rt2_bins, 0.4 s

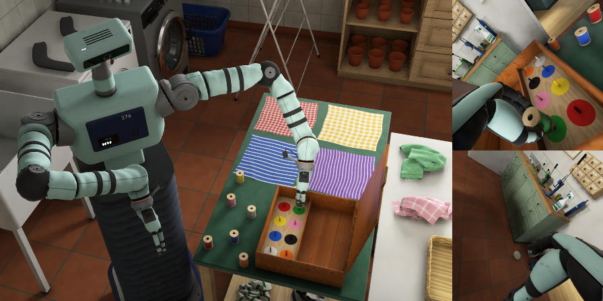R 404 5 270, 0 0 -100, 100 0 0, 81, tips 13 -10 103, 18 89 104, 3 90 105. L 327 549 104, 0 0 -100, -86 50 0, 24, tips 13 -19 104, 18 -57 106, 3 -55 104. Base. Camera 1386 -110 1550, -68 25 -69, 39 92 -5

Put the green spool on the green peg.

0 128 128 128 128 128 128 0 128 128 128 128 128 128 128 128 128 128 128 120 128 128 128 225 128 128 128 128 128 128 128 128 128 128 128 128
